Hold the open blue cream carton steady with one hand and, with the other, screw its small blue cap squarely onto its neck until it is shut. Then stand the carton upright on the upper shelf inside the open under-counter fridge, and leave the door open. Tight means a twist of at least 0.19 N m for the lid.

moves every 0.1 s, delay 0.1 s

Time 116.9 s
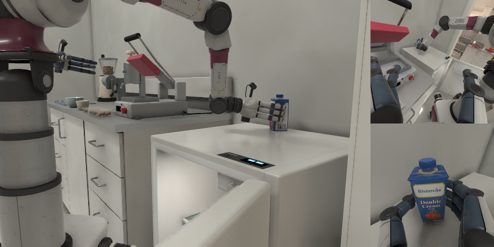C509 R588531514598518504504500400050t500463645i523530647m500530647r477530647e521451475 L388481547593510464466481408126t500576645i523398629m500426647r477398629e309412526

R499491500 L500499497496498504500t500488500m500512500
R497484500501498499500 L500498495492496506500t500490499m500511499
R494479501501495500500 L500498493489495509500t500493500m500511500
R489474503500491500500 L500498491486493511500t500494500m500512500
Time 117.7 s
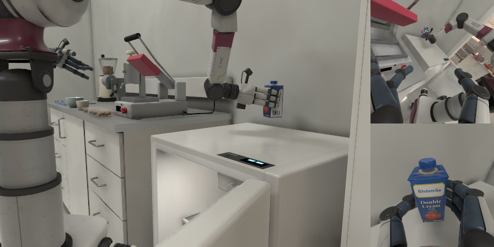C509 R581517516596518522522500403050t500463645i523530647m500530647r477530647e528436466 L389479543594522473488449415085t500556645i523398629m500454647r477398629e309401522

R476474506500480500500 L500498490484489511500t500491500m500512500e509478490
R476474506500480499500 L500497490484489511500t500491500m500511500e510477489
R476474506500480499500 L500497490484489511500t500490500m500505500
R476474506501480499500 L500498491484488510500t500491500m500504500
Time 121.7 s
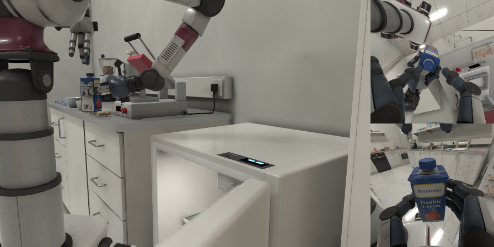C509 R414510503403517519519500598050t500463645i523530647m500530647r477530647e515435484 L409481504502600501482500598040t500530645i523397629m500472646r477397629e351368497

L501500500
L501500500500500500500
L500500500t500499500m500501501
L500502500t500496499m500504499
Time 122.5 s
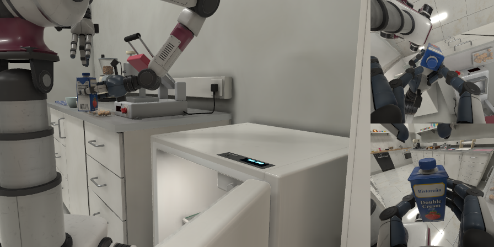C509 R412510503403517516517500599050t500463645i523530647m500530647r477530647e513434487 L409483503500600500479500598037t500528645i523397629m500474646r477397629e353369497

L501518499
L501514500
L500510500t500498500m500501500
L500506500t500495500m500504500
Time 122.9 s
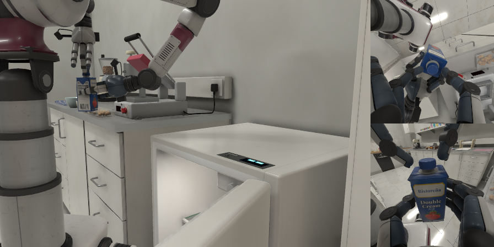C509 R412510503403517516517500599050t500463645i523530647m500530647r477530647e513434487 L409491503500600500479500598037t500529645i523397629m500473646r477397629e359372499

Lt500495500
Lt500495500m500504500
Lt500495500m500504500
Lt500495500m500504500
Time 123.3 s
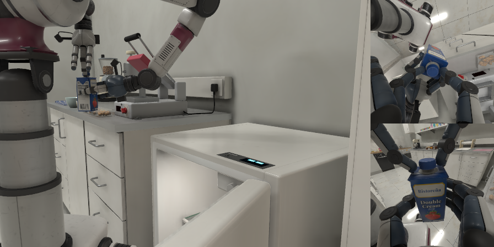C509 R412510503403517516517500599050t500463645i523530647m500530647r477530647e513434487 L409492503500600500479500598029t500524645i523397629m500477646r477397629e359372499

Lt500499500m500504500
Lm500501500
Lt500492498i500501501m500510497r500501501
Lt500483493i500504503m500523490r500504503
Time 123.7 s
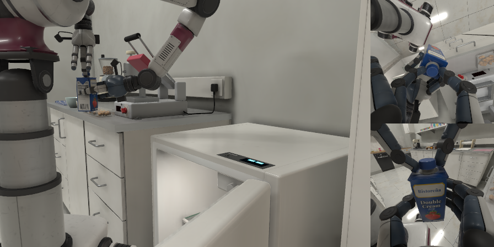C509 R412510503403517516517500599050t500463645i523530647m500530647r477530647e513434487 L409492503500600500479500598025t500523645i523397629m500480647r477397629e359372499

Lt500475489i500507506m500533483r500507506
L500501500500508500500t500476489i500506505m500533483r500506505
L500501500500519500500t500476489i500506505m500533483r500506505
R499500500 L500501500500532500500i500506505r500506505
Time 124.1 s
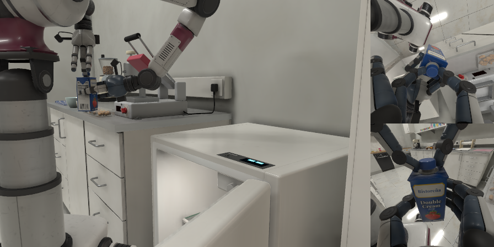C509 R412510503403517517517500599050t500463645i523530647m500530647r477531647e513434487 L409492503500600500487500599020t500520644i523404635m500482646r477404635e358373501

L500501500500544500500i500507505r500507505
L499501500500551500500
L500501500500553500500e485517520
L500501500500554500500i500503502r500503502
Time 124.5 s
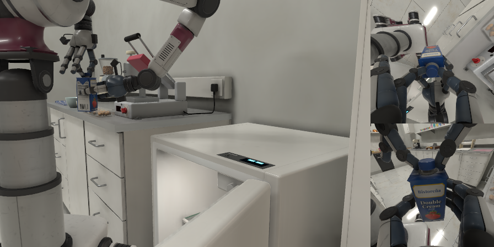C509 R412510503403517517517499599050t500463645i523530647m500530647r477531647e513435487 L409493503500600500541500591020t500519644i523410639m500482646r477410639e353378507

L500500499500554500500
L500500500500554500500
L500500500500554500500e491516514
L500500500500554500500
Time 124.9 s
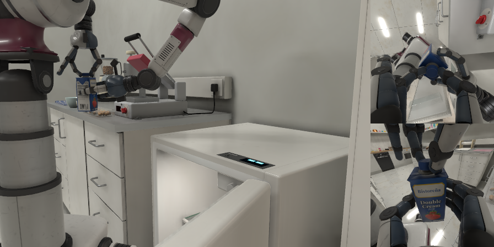C509 R412510503403517517517499599050t500463645i523530647m500530647r477531647e513435487 L409493503500600500594500535020t500519644i523413641m500482646r477413641e347386515

L501500499500554500500
L500500499500551500500
L500500500500545500500
L500500500500535500500
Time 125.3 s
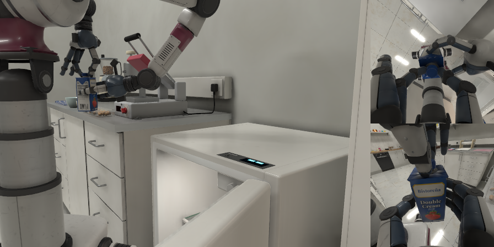C509 R412510503403518517517499599050t500463645i523530647m500530647r477531647e513434487 L409493503500600500591500459020t500519644i523413641m500482646r477413641e344393520

L500500500500525500500
L500499500500515500500
Lt500481492m500529486
Lt500487495i500501500m500520492r500501500
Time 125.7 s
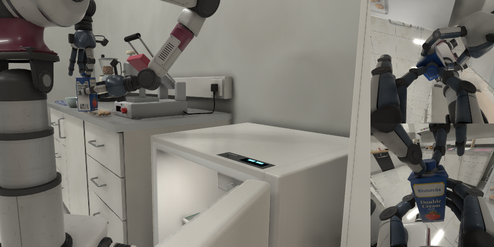C509 R412510503403518517517500599050t500463645i523530647m500530647r477530647e513434487 L409493503500600500568500427020t500519644i523413641m500482646r477413641e343396522

Lt500490497m500515495
Lt500491497m500514495
Lt500496499m500507498
Lt500500499i500499500m500500499r500499500
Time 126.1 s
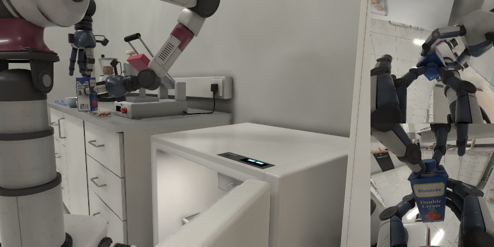C509 R412510503403518516517500599050t500463645i523530647m500530647r477531647e513434487 L409493503500600500567500426021t500520645i523414642m500481646r477414642e342396522

Lt500501500m500499500
Lt500502500m500498500
Lt500503500m500497500
Lt500506500i500495496m500495500r500495496
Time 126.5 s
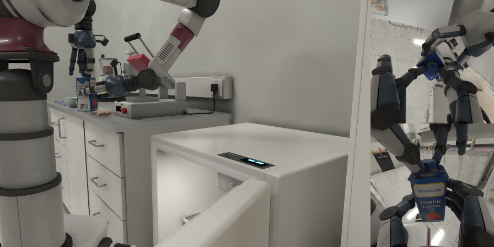C509 R412510503403518516517500599050t500463645i523530647m500530647r477531647e513434487 L409493503500600500567500426026t500523645i523413641m500479646r477413641e342396522

Li500494495r500494495
Rt500525494i500485496m500485496 Li500492494r500492494
Li500489491r500489491
Li500490492m500499500r500490492
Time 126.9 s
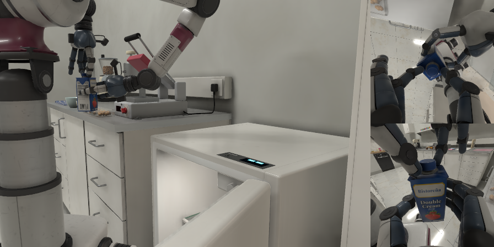C509 R412510503403518516517500599050t500463645i523530647m500530647r477530647e513434487 L409493503500600500567500426035t500527645i523408637m500475646r477408637e342396522

L500500499500490500500
L500499499500476500500i500496497r500496497
L500499500500462500500
L500500500500452499500e506484490
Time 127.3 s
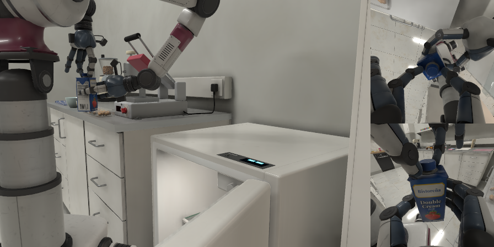C509 R412510503403517516517500599050t500463645i523530647m500530646r477530647e513434487 L409493503500600500579500438036t500528645i523398630m500474646r477398630e343395522

L499500500500446500500
L499499499500444500500
L500500499500444500500
L500500500500445500500
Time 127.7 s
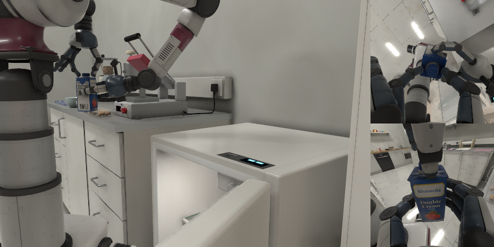C509 R412510503403517516517500599050t500463645i523530647m500530646r477530647e513434487 L409492503500600500600500509037t500528645i523397629m500474646r477397629e346388517

L500500500500445500500e512481482
L500500500500445500500
L500500500500444500500
L500500500500445500500
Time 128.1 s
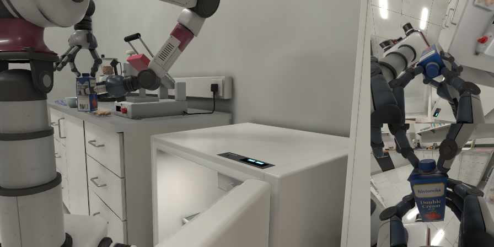C509 R412510503403517516517500599050t500463645i523530647m500530646r477530647e513435487 L409493503500600500562500579037t500528645i523397629m500474646r477397629e351380510

L500500500500448500500
L500500500500454500500e516486478
L500499500500469500500
L500499500500487500500
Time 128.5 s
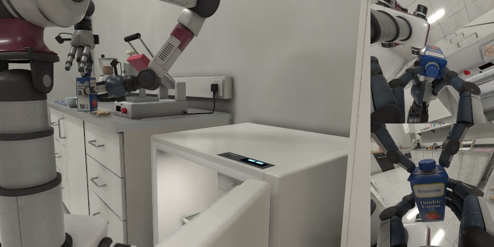C509 R412510503403517516517500599050t500463645i523530647m500530646r477530647e513435487 L409493503500600500490500600037t500528645i523397629m500474646r477397629e357374501

hold
L500501500500500500500
hold
hold
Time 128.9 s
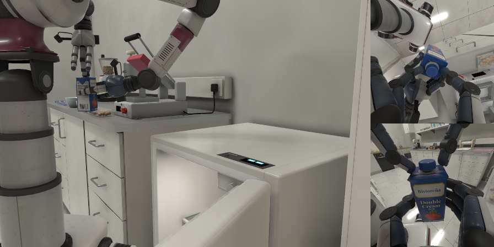C509 R412510503403518516517500599050t500463645i523530647m500530646r477530647e513434487 L409492503500600500478500598037t500528645i523397629m500474646r477397629e359373499

hold
Lt500498500m500501500
Lt500495500m500504500
hold
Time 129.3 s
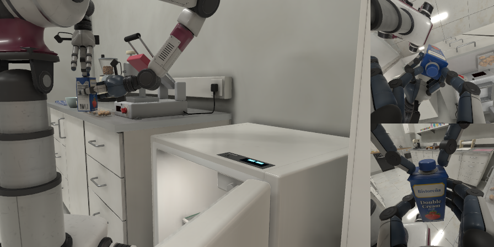C509 R412510503403517516517500599050t500463645i523530647m500530646r477530647e513434487 L409493503500600500478500598036t500528645i523397629m500474646r477397629e359373499

Lt500495500m500504500
Lt500495500m500504500
Lt500495500m500504500
Lt500498500m500504500
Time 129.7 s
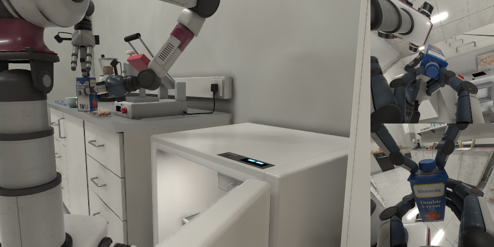C509 R412510503403517516517500599050t500463645i523530647m500530646r477530647e513434487 L409493503500600500479500598025t500522645i523397629m500479646r477397629e359373499

Lm500502500
Lt500489496i500503502m500516494r500503502
Lt500480492i500506505m500528487r500506505
Lt500476489i500506505m500534482r500506505
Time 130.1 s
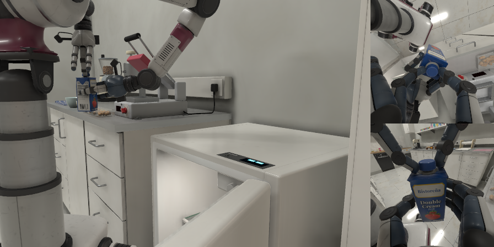C509 R412510503403517516517500599050t500463645i523530647m500530646r477530647e513435487 L409493503500600500479500598023t500521645i523398630m500480646r477398630e359373499

L500499500500508500500i500506505r500506505
L500499500500520500500t500476489i500506505r500506505
L500500500500532500500i500507505m500534483r500507505
L500500500500542500500i500507504r500507504
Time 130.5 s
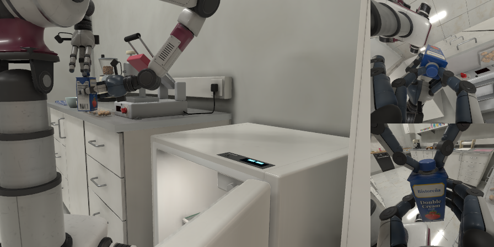C509 R412510503403517516517500599050t500463645i523530647m500530646r477530647e513434487 L409493503500600500492500600020t500519644i523405636m500482646r477405636e357374501

L499500500500546500500t500477490i500506504r500506504
L499499500500547500500i500506504r500506504
L500499500500548500500i500507504r500507504
L500500500500548500500i500504502r500504502e490514514
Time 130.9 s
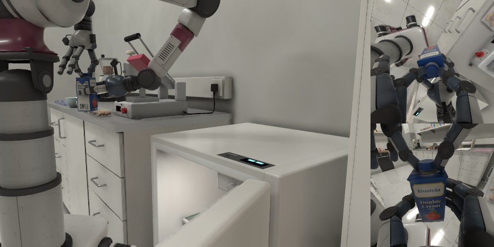C509 R412510503403517517517500599050t500463645i523530646m500530646r477530647e513434487 L409493503500600500554500584020t500519644i523413641m500482646r477413641e351380509

L500500500500547500500
L500499499500547500500i500502501r500502501
L500499500500546500500
L500500500500545500500
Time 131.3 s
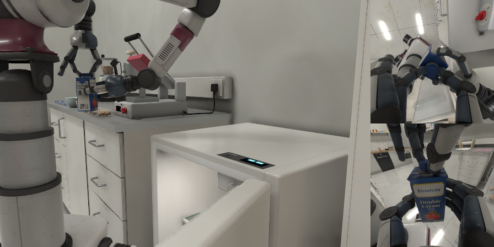C509 R412510503403518517517500599050t500463645i523530646m500530646r477530646e513434487 L409493503500600500598500522020t500519644i523418643m500482646r477418643e346388517

L500500500500540500500
L500499500500534500500
L500499500500527499500
L500499500500521499500
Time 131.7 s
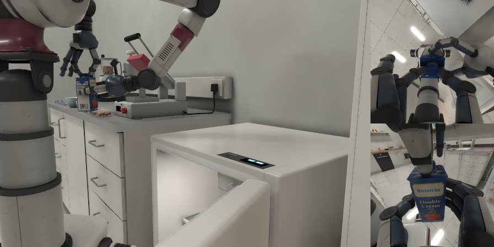C509 R412510503403518517517500599050t500462645i523530646m500530646r477530646e513434486 L409493503499600500596500472020t500519644i523419644m500482646r477419644e344392520

L500499500500514500500
hold
hold
hold
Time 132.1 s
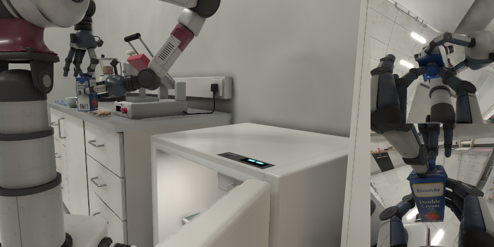C509 R412510503403518517518500598050t500462645i523529646m500529646r477530646e514435486 L409493503500600500588500453020t500519644i523419644m500482646r477419644e343394521

hold
hold
hold
L500498500
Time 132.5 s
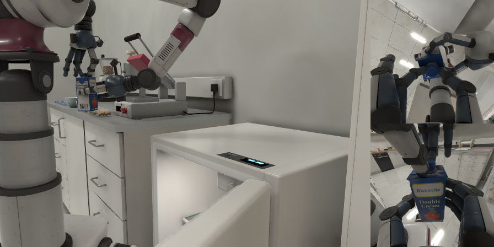C509 R412510503403518517518500598050t500462645i523529646m500529646r477530646e514435486 L409493503500600500588500453020t500519644i523419644m500482646r477419644e343394521

hold
hold
L500499500500504500500
L499499500500507500500
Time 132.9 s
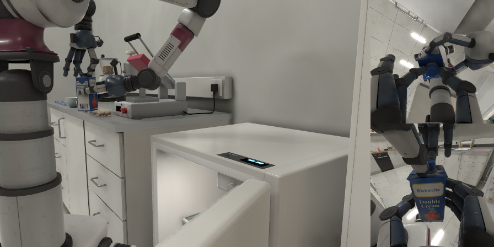C509 R412510503403518517518500598050t500462645i523529646m500529646r477530646e514435486 L409493503500600500588500453020t500519644i523419644m500482646r477419644e343394521

L499499500500508500500
L500499500500508500500
hold
hold
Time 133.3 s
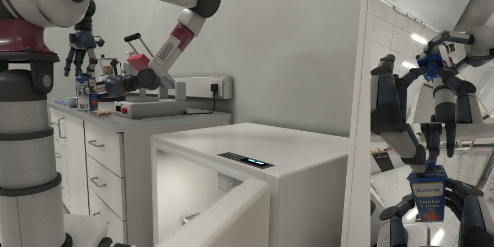C509 R412510503403518517518500598050t500462645i523529646m500529646r477529646e514435486 L409493503500600500584500445020t500519644i523419644m500482646r477419644e343395522

hold
Lt500488496m500518493
Lt500501500m500501500
Lt500501500m500499500
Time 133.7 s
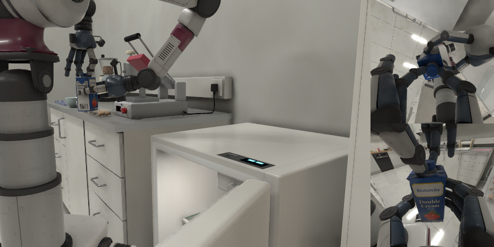C509 R412510503403518517518500598050t500462645i523529646m500529646r477529646e514435486 L409493503500600500583500444020t500520644i523419644m500482646r477419644e343395522

Lt500502500m500498500
Lt500503499m500497499
Lt500505500i500494497m500494500r500494497
Lt500506500i500487492r500487492
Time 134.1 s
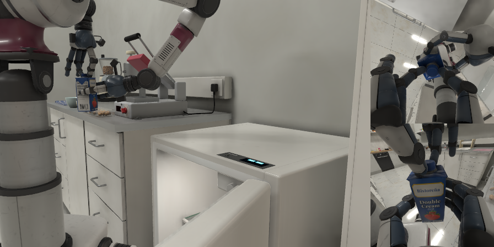C509 R412510503403518517517500599050t500462645i523529646m500529646r477530646e513435487 L409493503500600500583500444026t500523645i523419644m500479646r477419644e343395522

Lr500487492
Li500489493r500489493
Lt500501500i500490492r500491493
L500498500i500491493
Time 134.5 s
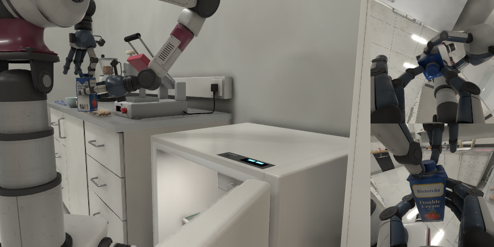C509 R412510503403518516517500599050t500462645i523529646m500529646r477530646e513434487 L409493503500600500583500444036t500528645i523407637m500474646r477405636e343395522

L500494500
L500488500i500497497r500496497
L499481500i500499499
R501500499 L496477503502500499500t500507500i500499499m500493500r500496496
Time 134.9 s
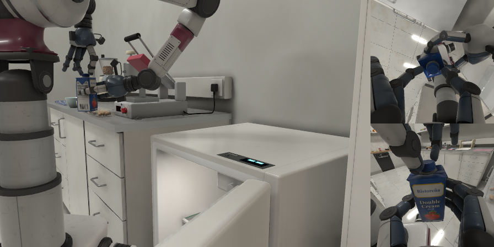C509 R412510503403517516517500599050t500462645i523529646m500529646r477530646e513435487 L409490503500600500583500444037t500528645i523398630m500474647r477402633e342394521

R502502496500501500500 L491475509504500498500i500497497
R504507491500504501500 L483476516506500497500
R506514484500508501500 L475479523509500496500t500503500
R509523476500511500500e520535472 L470483529512500495500i500497497
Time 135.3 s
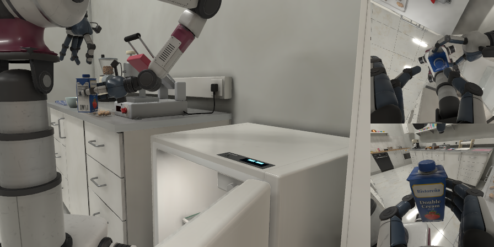C509 R413512501404517520521500598050t500462645i523529646m500529646r477530646e516440483 L404479508504600507583501444049t500534645i523400631m500468647r477398629e328386517

R510532471500515500500e520546465 L467485532514500495500
R510539469500517501500e513553465 L465486533515500494500
R509544470500518500500 L465486533514500494500
R507547472500519500500 L465486533514500494500
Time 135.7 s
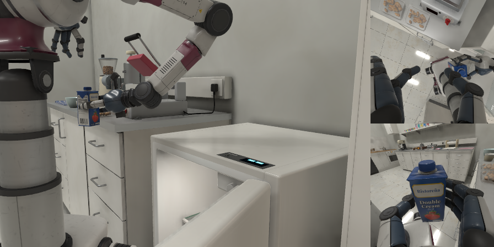C509 R417524491409516538539500592050t500462645i523529646m500529646r477530646e522455472 L392473521511596524583504444050t500535645i523400631m500467647r477398629e313384513

R506548473500519500500 L466487533514500495500
R506548473500519500500 L470488529513500496500
R506548473500519500500e480553471 L475490524511499496500
R507547474500519500500 L483494517507499497500
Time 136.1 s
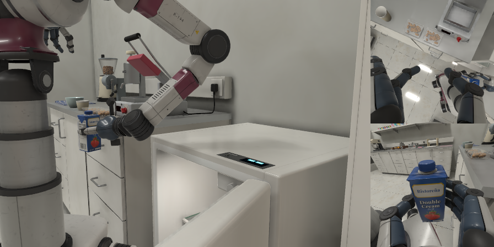C509 R420544480423516562562500578050t500462645i523529646m500529646r477530646e517478462 L378467534519589542583508445050t500535645i523400631m500467647r477398629e293387505

R509545475500519499500
R514542477499519500500 L499499502
R520538480499519500500
R525534484500519500500
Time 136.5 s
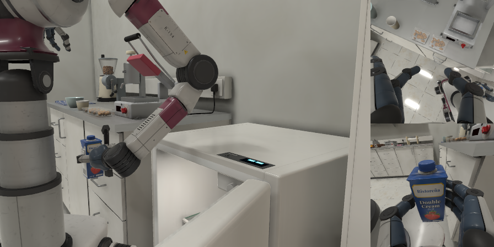C509 R425564470443516580581499558050t500462645i523529646m500529646r477530646e507497449 L373466539522585547584509446050t500535645i523400631m500467647r477398629e286389502

R528532487500520500500
R531531488499520500500e481518469
R532530488499519500500e481516470
R533530489500519501500e478515473
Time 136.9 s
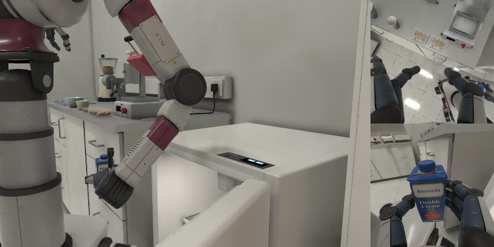C509 R439580463471517594595499530050t500462645i523529646m500529646r477530646e496508433 L373465539521585547584509446050t500535645i523400631m500467647r477398629e287389503

R532530490500520501500e475515475
R532529490500520500500e473514476
R532529490500519500500e470513477
R533527491500519501500e469511479
